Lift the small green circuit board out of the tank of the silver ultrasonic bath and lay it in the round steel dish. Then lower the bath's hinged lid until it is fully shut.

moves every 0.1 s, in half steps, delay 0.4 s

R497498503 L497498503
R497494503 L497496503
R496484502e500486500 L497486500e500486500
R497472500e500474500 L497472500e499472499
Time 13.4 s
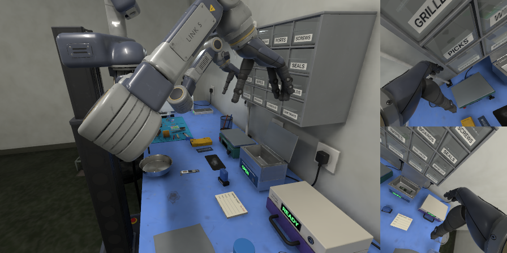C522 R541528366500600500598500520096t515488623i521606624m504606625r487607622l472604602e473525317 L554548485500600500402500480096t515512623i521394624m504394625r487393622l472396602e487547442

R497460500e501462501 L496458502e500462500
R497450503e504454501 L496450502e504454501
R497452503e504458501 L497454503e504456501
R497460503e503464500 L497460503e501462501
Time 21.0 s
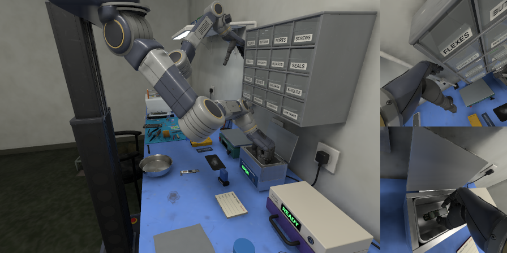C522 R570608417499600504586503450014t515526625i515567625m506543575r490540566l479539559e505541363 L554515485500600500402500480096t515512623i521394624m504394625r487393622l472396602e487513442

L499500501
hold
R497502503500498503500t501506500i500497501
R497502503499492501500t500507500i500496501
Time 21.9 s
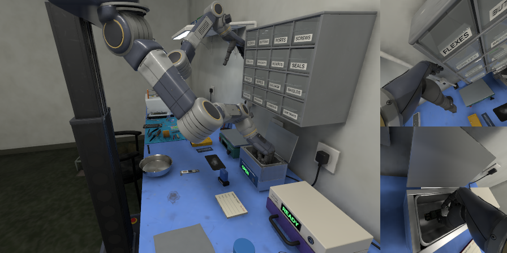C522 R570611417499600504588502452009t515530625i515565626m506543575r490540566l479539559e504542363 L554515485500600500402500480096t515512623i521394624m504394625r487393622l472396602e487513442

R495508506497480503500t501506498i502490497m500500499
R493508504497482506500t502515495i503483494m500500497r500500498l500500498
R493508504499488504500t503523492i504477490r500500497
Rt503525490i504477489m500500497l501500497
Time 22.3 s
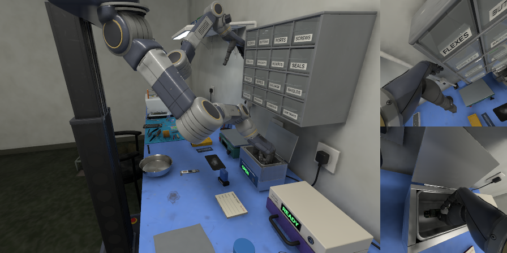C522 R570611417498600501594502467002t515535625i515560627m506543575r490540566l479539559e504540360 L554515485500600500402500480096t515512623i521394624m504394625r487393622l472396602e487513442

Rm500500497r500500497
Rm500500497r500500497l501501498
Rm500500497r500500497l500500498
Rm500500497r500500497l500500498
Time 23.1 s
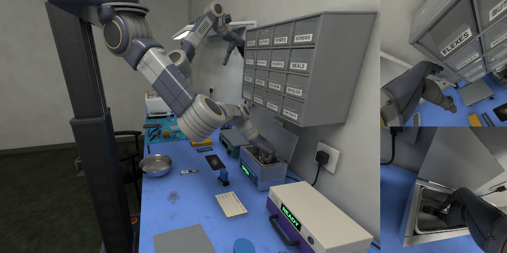C522 R570611417497600499597502477000t515536625i518555626m506544568r491540561l479540555e505539359 L554515485500600500402500480096t515512623i521394624m504394625r487393622l472396602e487513442

R493500504m500501498r499501499l500501499
R493490504
R496480502
R499472499500498500500r500501499l500501499
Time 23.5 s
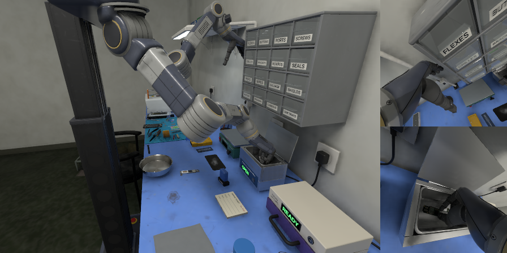C522 R570611417497600499597502477000t515536625i518555626m506544565r491541557l479540552e505539359 L554515485500600500402500480096t515512623i521394624m504394625r487393622l472396602e487513442

R496466499501490499500
R496458502503484500500e503478476
R494448500503482500500e506472473
R494440500501482501500e505472472
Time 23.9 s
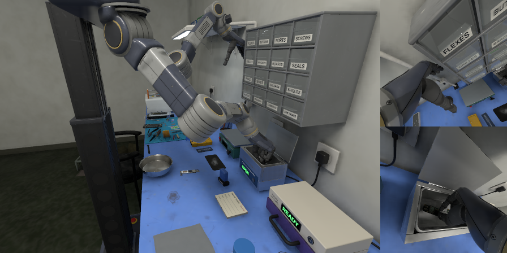C522 R570608417496600499597503477000t515536624i518554625m506545563r490542557l478541552e505539358 L554515485500600500402500480096t515512623i521394624m504394625r487393622l472396602e487513442

R494444500500486500500e505476477
R494454500500492500500e505480486
R494474500e504488493
hold
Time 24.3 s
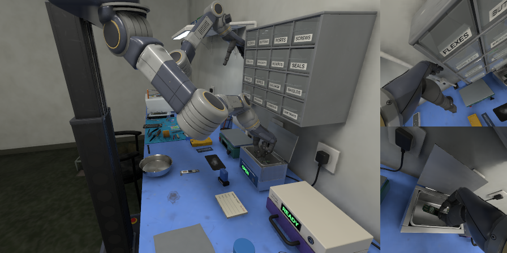C522 R569598417497600500599503489000t515536624i518554625m506545563r490542556l478542551e505535353 L554515484500600500402500480096t515512623i521394624m504394625r487393622l472396602e487513442

hold
hold
R476496499
R449494496500498500500
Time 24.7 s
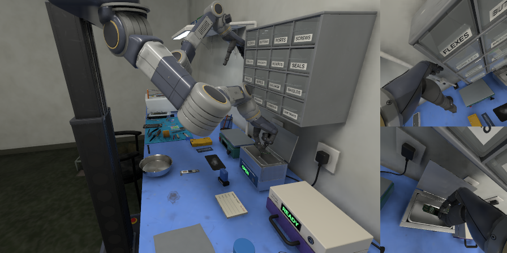C522 R569591417497600500600503494000t515536624i518554625m506545563r490542556l478542551e505531349 L554515485500600500402500480096t515512623i521394624m504394625r487393622l472396602e487513442

R423496494e464510474
R405498499499498499500e458514474
R399508514500498497500e461522488
R398518530500498497500e469528504
R399524540500498497500e478532515
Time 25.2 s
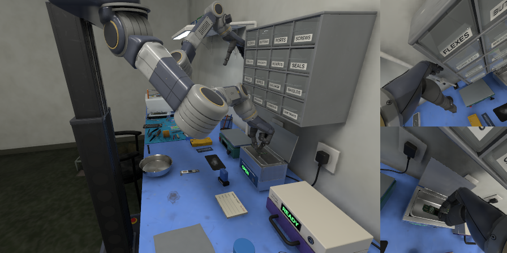C522 R563590416496600500600504495000t515536624i518554625m506545563r490542556l478542551e502532347 L554515485500600500402500480096t515512623i521394624m504394625r487393622l472396602e487513442

R401526544500498497500e484534523
R401528544500498497500
R401528544498498496500
R399526540499496499500
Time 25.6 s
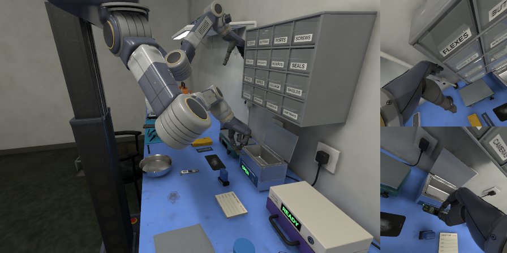C522 R542592418499600500600501496000t515536624i518554625m506545563r490542556l478542551e494536343 L554515484500600500402500480096t515512623i521394624m504394625r487393622l472396602e487513442

R396524534500494500500
R395522527500494500500
R395520522499494501500e501520537
R397516513499492504500e538506550
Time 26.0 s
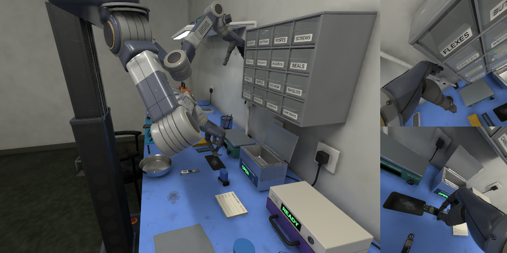C522 R518599429502600500600498498000t515536624i518554625m506545563r490542556l478542551e489546351 L554515485500600500402500480096t515512623i521394624m504394625r487393622l472396602e487513442

R400514507499490504500e570492571
R398514503497490506500e569492593
R395514500499490507500e541502599
R400516499500492506500e505516585
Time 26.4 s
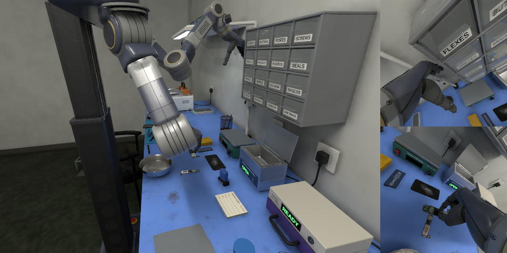C522 R497603434502600500600498502000t515536624i518554625m506545563r490542556l478542551e489550357 L554515485500600500402500480096t515512623i521394624m504394625r487393622l472396602e487513442

R407520500499494504500e476528563
R426520499e466526539
R446518499499498501500e470520521
R470512500
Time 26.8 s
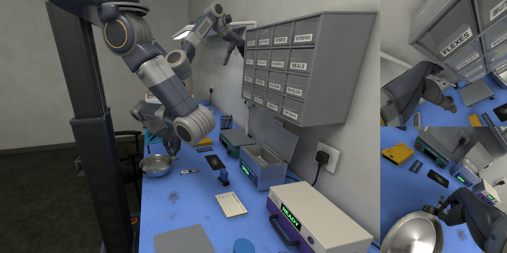C522 R472607434498600500599502511000t515536624i518554625m506545563r490542556l478542551e501551381 L554515485500600500402500480096t515512623i521394624m504394625r487393622l472396602e487513442

hold
R499500501
hold
hold
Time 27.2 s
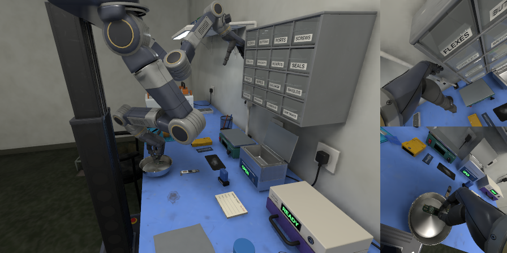C522 R458611434497600499599503513000t515536624i518554625m506545563r490542556l478542551e495555386 L554515485500600500402500480096t515512623i521394624m504394625r487393622l472396602e487513442

R499512501
R499528501
R497536500e503498508
R497534500e505498513
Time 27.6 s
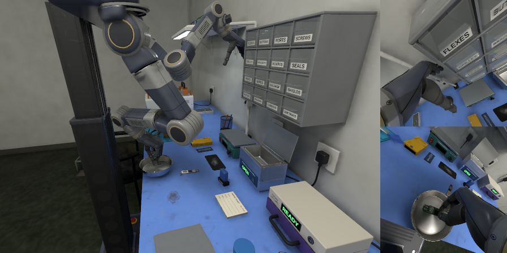C522 R457611434497600499599503513000t515536624i518554625m506545563r490542556l478542551e494555387 L554515485500600500402500480096t515512623i521394624m504394625r487393622l472396602e487513443

R499526501
R499520501
R499512501
Rt503523491r500501500
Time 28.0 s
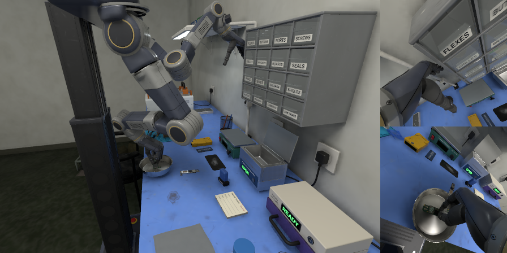C522 R457616434497600499599503513000t515536624i518554625m506545563r490542556l478542551e494555387 L554515485500600500402500480096t515512623i521394624m504394625r487393622l472396602e487513442

R499502499t502518493i501484492m500500501r500500501l501499501
Rt501505497i499497497m500499506r500497503l501497503
Rt502494500i499510500m500499510r500498505l501498507
Rt502492500i499512501r500499508l500499504
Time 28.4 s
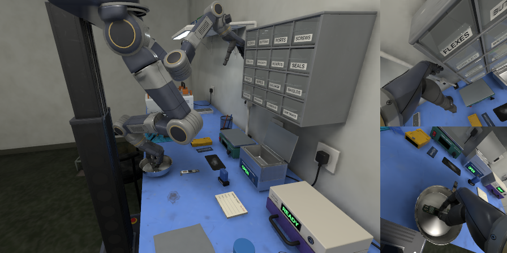C522 R457621434497600499599503513000t515536624i518554625m506545563r490542556l478542551e494556388 L554515485500600500402500480096t515512623i521394624m504394625r487393622l472396602e487513442

Rt501491501i498513502m500500505l500500502
Rt501492500i499509501r500500504l500500502
Rt500497500i499507501
Rt500501500i499506501
